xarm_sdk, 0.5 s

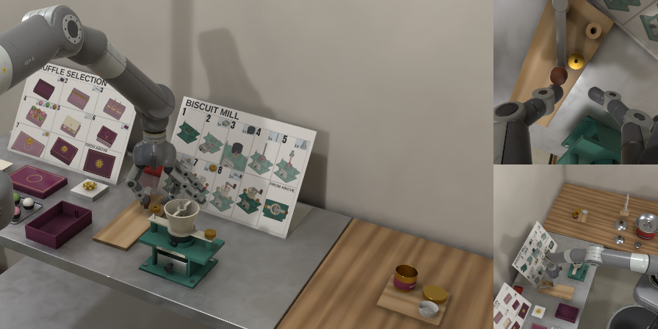R 720 183 81, 0 0 -100, 70 -71 0, 36, tips 0 -30 176, 30 124 157, 0 28 178, -30 125 157. Base. Camera -401 -1051 1084, 68 56 -47, 66 -75 6
arm.set_servo_cartesian([720.0, 182.7, 81.0, 179.9, -0.1, 44.8])
arm.set_gripper_position(198)
arm.move_thumb(0.0, -30.3, 175.7)
arm.move_index(30.3, 124.5, 156.8)
arm.move_middle(0.0, 28.5, 177.7)
arm.move_ring(-30.3, 124.8, 156.9)
base.move(0.0, 0.0, 0.0)

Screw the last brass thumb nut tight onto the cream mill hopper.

arm.set_servo_cartesian([723.9, 186.4, 84.7, 180.0, -0.1, 33.2])
arm.set_gripper_position(206)
arm.move_thumb(0.0, -30.8, 175.6)
arm.move_index(30.3, 124.9, 156.8)
arm.move_middle(0.0, 28.9, 177.8)
arm.move_ring(-30.3, 125.1, 156.6)
base.move(0.1, 0.0, 0.0)
